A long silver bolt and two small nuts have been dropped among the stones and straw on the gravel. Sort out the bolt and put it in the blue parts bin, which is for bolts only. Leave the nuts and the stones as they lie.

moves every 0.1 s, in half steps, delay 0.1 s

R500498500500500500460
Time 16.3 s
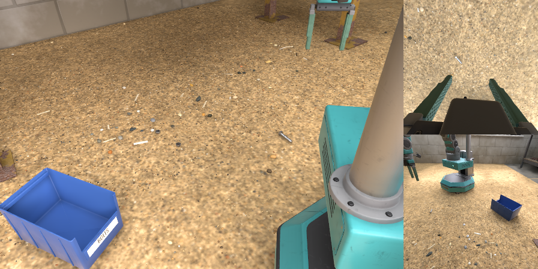C537 R584586470500600500598500479080e583468431

R497514497500496500460
R490536496501492501460
R483562498503484500500
R477582498503476500460
R473592496504470501500
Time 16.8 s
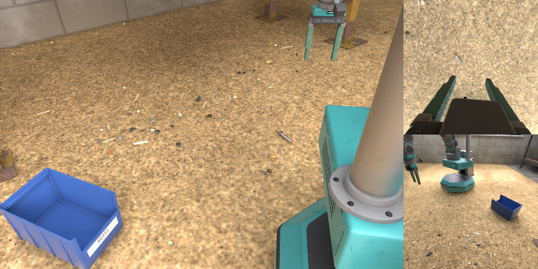C537 R581597469500600500599500488059e581474434

R473592496504466501500
R472590498504466501500
R473586499504466501500
R474588498506464500500
R476588499507464501500
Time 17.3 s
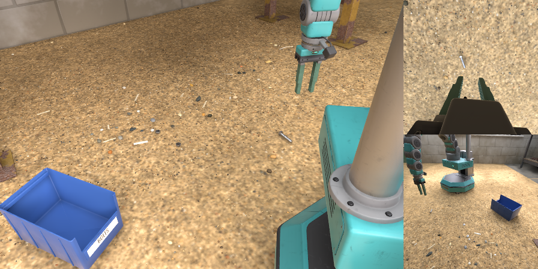C537 R573623468499600503598501520033e577494442

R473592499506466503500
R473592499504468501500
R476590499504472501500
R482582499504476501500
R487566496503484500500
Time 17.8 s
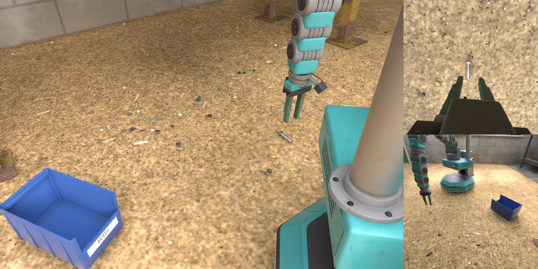C537 R567649468497600505588500548033e573517448

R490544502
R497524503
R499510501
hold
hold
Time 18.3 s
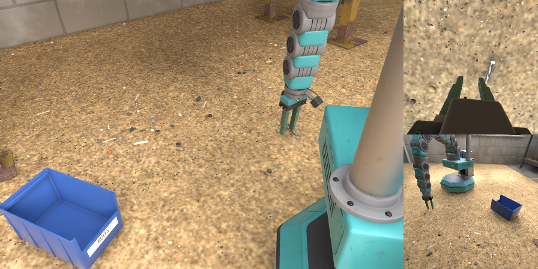C537 R565658468497600506585500553033e571528450

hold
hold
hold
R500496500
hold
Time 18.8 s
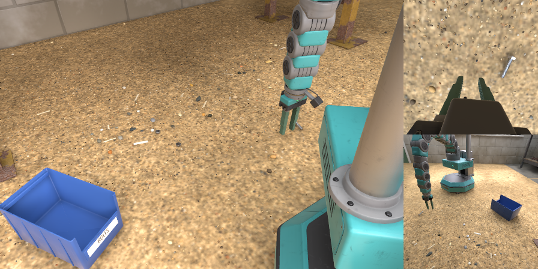C537 R565658468497600506585500552033e571528450

R500496500
hold
hold
R514498517501506501500
R529498536501514501500
R541498553500522500500
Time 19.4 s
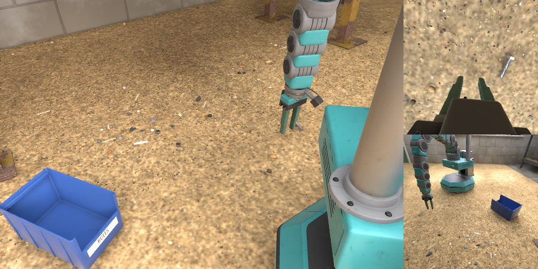C537 R566657469497600506586500551033e572528450

R546500559500526500500
R545506560500522500500
R538516550500514500500
R525526532
R512530517
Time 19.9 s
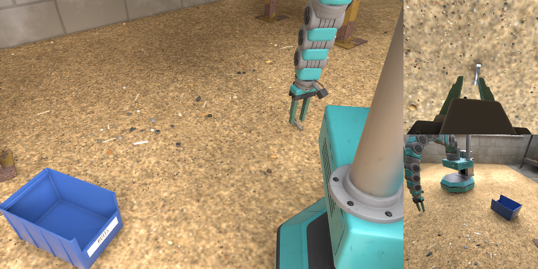C537 R578659484497600506594501534033e581533455

R503524508
R500516500
R500508497
hold
R500498500500500500468
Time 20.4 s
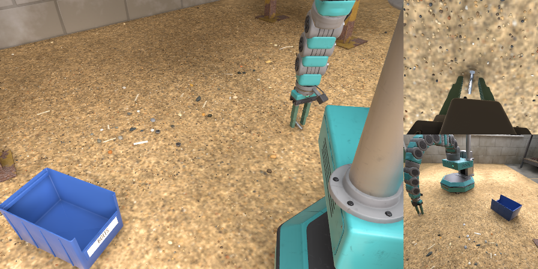C537 R579665487498600506594500533033e581540456

hold
hold
hold
hold
hold
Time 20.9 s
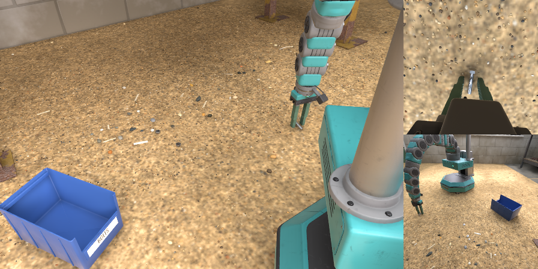C537 R579665487498600506594500533024e581540456

hold
hold
hold
hold
R500486500
R497472497
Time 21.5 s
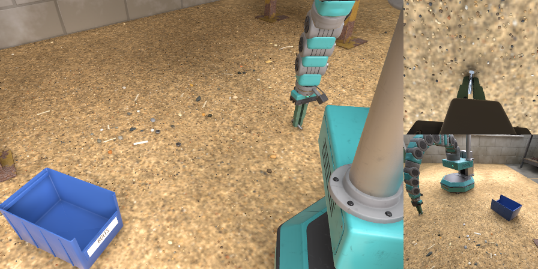C537 R579665487498600506594500533009e581540456

R486456489
R470444479
R446444467500498500500
R425458451500494500500
R417464445500490500500
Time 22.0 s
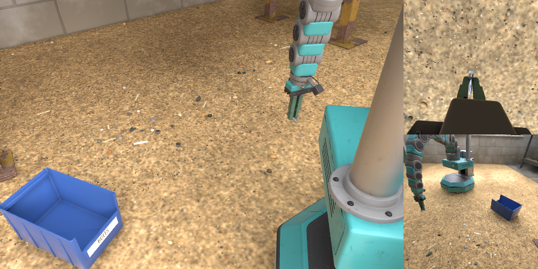C537 R570653480498600507594500534009e577527453

R417464442499490501500
R414466445499490501500
R414466442499488501500
R415464444499488501500
R414466442499486501500
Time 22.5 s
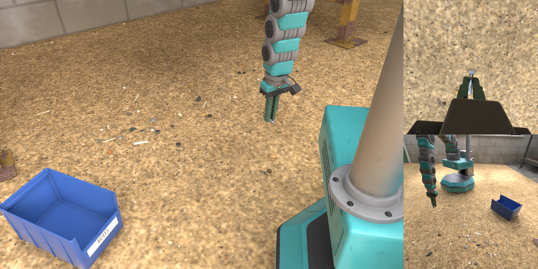C537 R547644465497600507590499544009e556516445

R414466442499486501500
R414464445500486500500
R414466445500486500500
R415468444499484501500
R415468441499484501500
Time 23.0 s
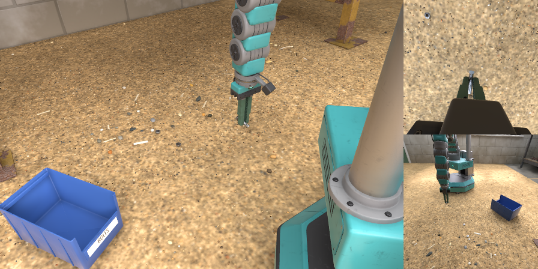C537 R523635450497600507583499555009e535507431

R414470442499484501500
R414474442499484501500
R415476441499486501500
R414480439499486501500
R414482439499484501500
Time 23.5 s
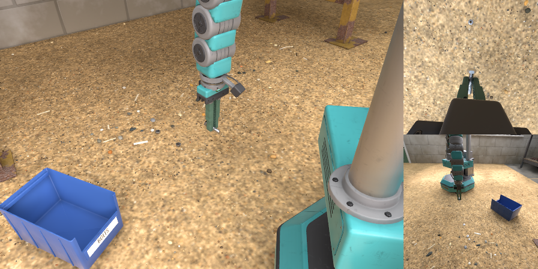C537 R499628434496600506574499567009e516500416

R413486441499484501500
R413488441499486501500
R413490441500486500500
R413492441501486501500
R413496441500486503500
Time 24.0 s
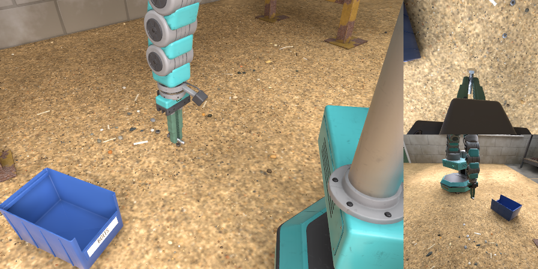C537 R475625418496600505564499577009e498499399

R413496441499486501500
R411496442499488501500
R413498441500490503500
R413498441500490503500
R413498441499490501500
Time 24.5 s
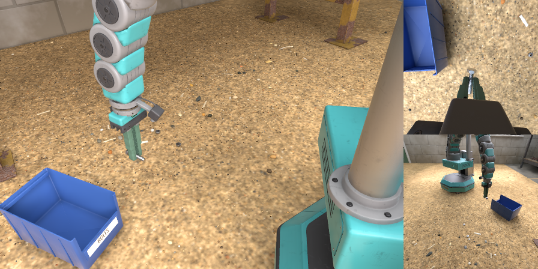C537 R450625401495600504555499584009e484502383

R410498441
R413500441499498501500
R415510444
R416522446
R428546453500500503500
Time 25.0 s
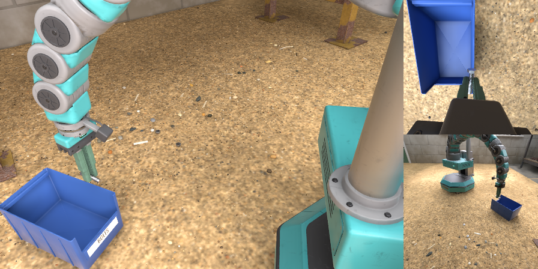C537 R426626385495600503551499586009e473512373

R441570463
R464590477
R481600490
R493596502
R499588504
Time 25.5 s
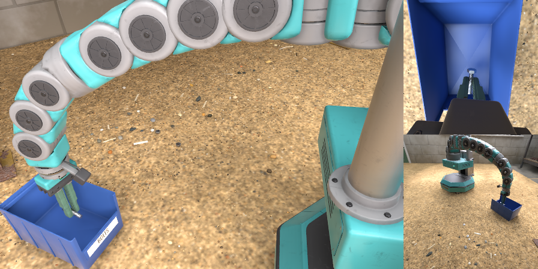C537 R414649378495600503551500586009e466538370

R503568503e500568497
R503546503e497548494
R503528506
R500516503
R499506501
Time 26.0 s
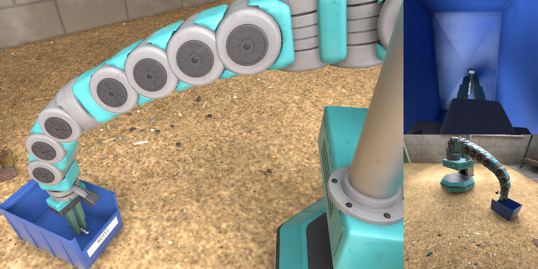C537 R414663378494600503551500586009e466554370

R499500501
hold
hold
R501498501500500500524
hold
R500498500
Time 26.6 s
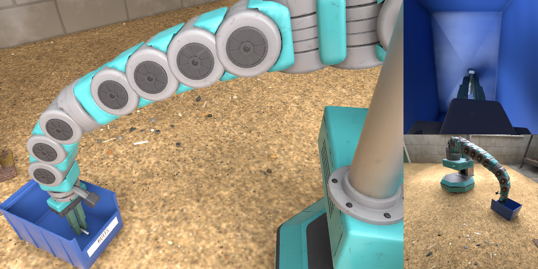C537 R414664378494600504551500586009e466555370

hold
hold
hold
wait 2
R500496500
R500484500
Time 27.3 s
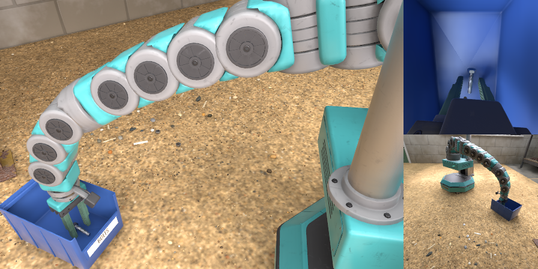C537 R414664378494600504551500586033e466555370

R500466500
R499438499
R500416497
R501402499
R499394501
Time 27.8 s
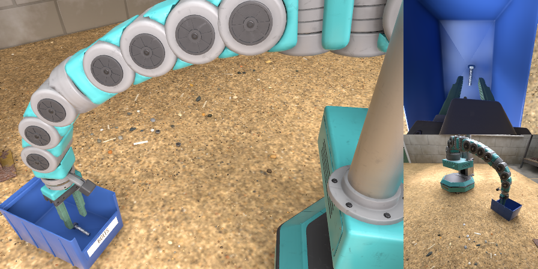C537 R414651378494600504551500586033e466542370

R500392500
R503398497
R500416500
R500444500
R501472499
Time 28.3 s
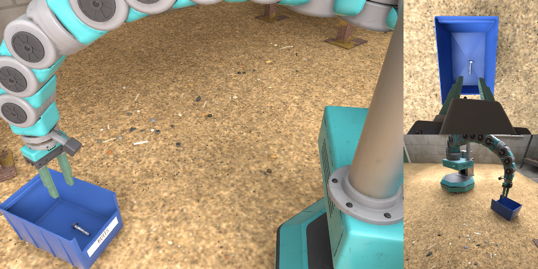C537 R414624378493600504551500586033e468518368

R500490497
hold
hold
hold
hold
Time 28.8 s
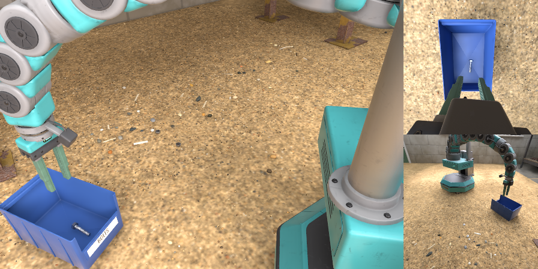C537 R414621378494600504551500586033e468515368

hold
hold
hold
hold
hold
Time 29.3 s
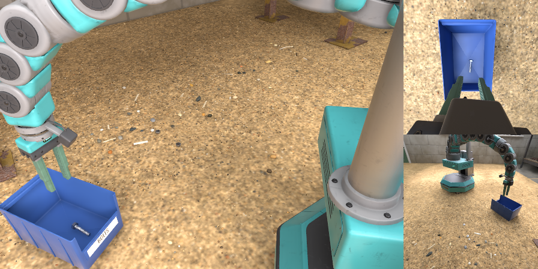C537 R414621378494600504551500586033e468515368

hold
hold
hold
hold
hold
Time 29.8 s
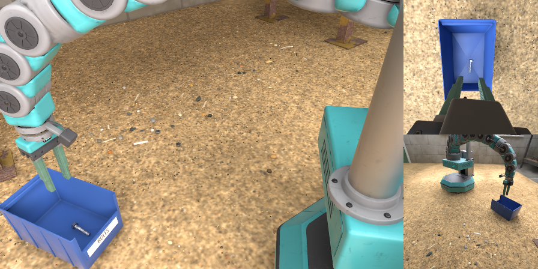C537 R414621378494600504551500586033e468515368

done
